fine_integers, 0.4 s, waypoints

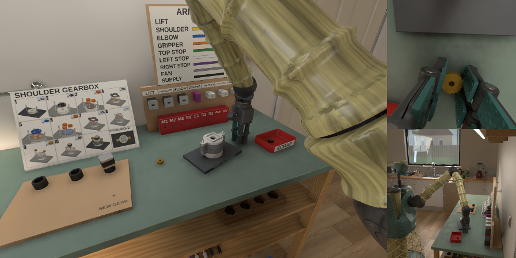R 15 -793 843, 0 0 -100, 17 -98 0, 21. Camera 365 -162 1263, -20 -86 -47, -97 24 -3
1507,-79296,84266,-31262,-2750,-54,2108

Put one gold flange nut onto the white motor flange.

2225,-78992,93726,-31325,-2411,-46,1448
